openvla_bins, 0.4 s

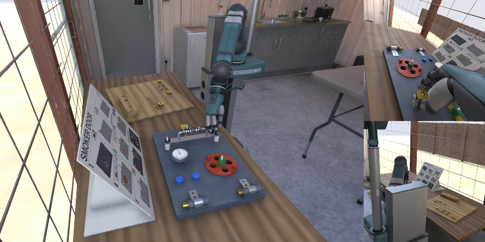R 144 32 887, 21 91 36, -63 40 -67, 24, tips 12 27 124, 25 63 125, 6 68 125. Base. Camera 581, 1 -85 -53

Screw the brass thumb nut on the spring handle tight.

128 128 128 128 129 128 77 128 126 128 128 130 128 128 128 128 128 128 128
